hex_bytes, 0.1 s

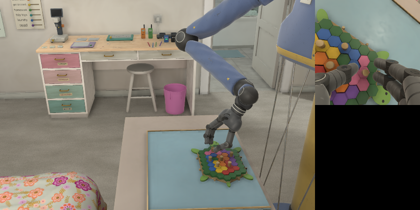R 236 762 1197, -50 87 -1, -48 -27 84, 29, tips 0 -30 178, 15 21 178, -15 22 178. Camera 833, 0 43 90, 100 1 0

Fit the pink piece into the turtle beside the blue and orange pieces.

845825773800800800D488007ED7FE800825800800826800
